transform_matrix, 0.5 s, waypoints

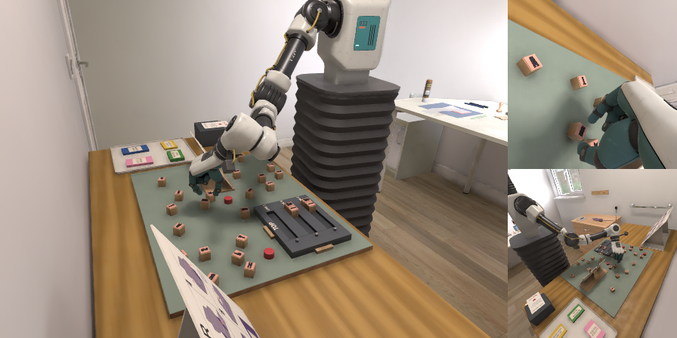R 346 -606 78, -24 10 -97, -38 -93 -1, 16, tips 14 25 124, 15 69 125, 7 44 74, -10 40 66, -22 39 60. Base. Camera 1138 -700 534, -86 25 -44, 27 96 2
matrix: 0.896 -0.376 -0.236 0.346 -0.362 -0.927 0.101 -0.606 -0.257 -0.006 -0.966 0.078; gripper: 0.016; thumb: 0.014 0.025 0.124; index: 0.015 0.069 0.125; middle: 0.007 0.044 0.074; ring: -0.010 0.040 0.066; little: -0.022 0.039 0.060
base: 0.000 0.000 0.000

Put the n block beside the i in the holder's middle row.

matrix: 0.896 -0.375 -0.237 0.334 -0.362 -0.927 0.099 -0.612 -0.257 -0.003 -0.966 0.072; thumb: 0.015 0.025 0.124; index: 0.015 0.068 0.125; middle: 0.006 0.043 0.074; little: -0.021 0.040 0.059
